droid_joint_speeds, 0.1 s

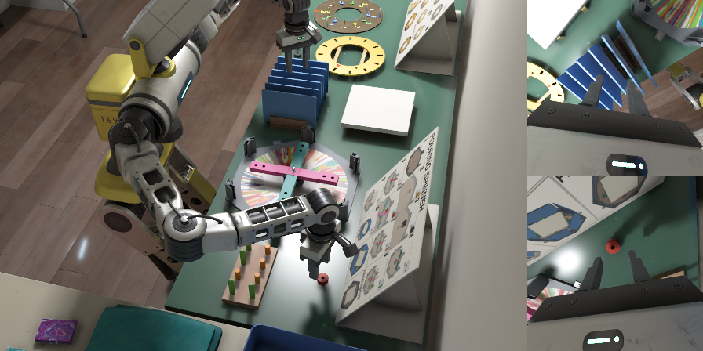R joints 85 52 -89 85 -92 87 -128, 498 -304 56, -1 1 -100, -33 -94 0, 45. L joints 114 75 -98 123 104 -100 -6, 341 306 184, 0 0 -100, -81 -58 0, 41. Torso joints 349. Base. Camera 611 -1177 1227, -18 69 -70, 98 21 -5

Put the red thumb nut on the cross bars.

[-0.07, -0.07, -0.02, -0.12, -0.03, -0.08, -0.05, 0.59, 0.48, -0.03, -0.53, -0.01, 0.06, 0.12, 1.72, 0.62, -0.001, 0.000, 0.000, 0.00]
